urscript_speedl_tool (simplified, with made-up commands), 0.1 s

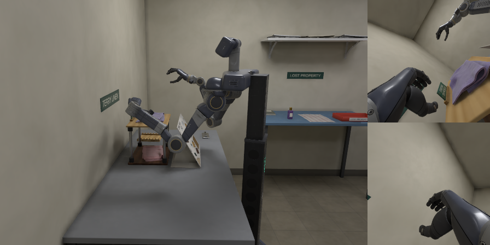R -103 178 2098, -89 38 27, -36 -93 11, 52, tips 15 13 125, 21 80 126, 4 80 125, -12 81 122, -28 83 109. L -298 344 1693, -26 63 74, -11 74 -67, 48, tips 15 -15 124, 21 -79 125, 4 -79 125, -13 -79 122, -28 -81 109. Base. Camera 1508, 0 24 97, 100 0 0

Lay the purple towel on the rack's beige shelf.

right: speedl(in_tool([0.000, 0.000, 0.000, 0.00, 0.00, 0.00]), a=5)
right: rq_move(116)
right: set_thumb([0.000, 0.000, 0.000])
right: set_index([0.000, 0.000, 0.000])
right: set_middle([0.000, 0.000, 0.000])
right: set_ring([0.000, 0.000, 0.000])
right: set_little([0.000, 0.000, 0.000])
left: speedl(in_tool([0.084, 0.033, -0.138, -0.12, -0.11, -0.29]), a=5)
left: rq_move(38)
left: set_thumb([-0.001, 0.028, 0.001])
left: set_index([0.000, -0.023, 0.001])
left: set_middle([0.000, -0.023, 0.001])
left: set_ring([0.000, -0.043, -0.009])
left: set_little([-0.001, -0.019, -0.007])
set_base([0.000, 0.000, 0.00])
